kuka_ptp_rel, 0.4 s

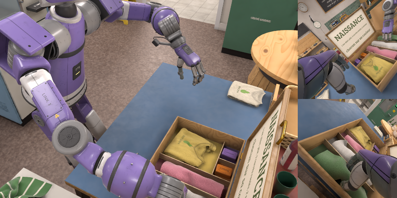R joints 79 29 -61 41 89 -76 -99, 576 -247 855, 14 -19 -97, -15 97 -21, 41, tips 15 20 125, 21 74 125, 4 79 125, -13 75 122. L joints 58 65 -40 133 48 -70 41, 447 190 1048, 13 -4 -99, -94 30 -14, 52, tips 15 -13 125, 21 -80 125, 4 -81 125, -12 -81 122. Torso joints 490. Base. Camera 690 -645 1699, -34 67 -66, 89 45 0

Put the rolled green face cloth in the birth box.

R: PTP_REL {A1 0.11, A2 1.76, A3 0.89, A4 3.83, A5 0.49, A6 -0.88, A7 2.77}
R: GRIP(70.5)
R: SET_thumb({thumb_x 0.1, thumb_y -6.4, thumb_z -1.2})
R: SET_index({index_x 0.1, index_y 3.6, index_z -0.7})
R: SET_middle({middle_x -0.6, middle_y 2.3, middle_z -0.3})
R: SET_ring({ring_x 0.0, ring_y 2.1, ring_z 0.0})
L: PTP_REL {A1 -0.05, A2 0.07, A3 0.02, A4 0.14, A5 -0.04, A6 -0.01, A7 0.09}
L: GRIP(52.2)
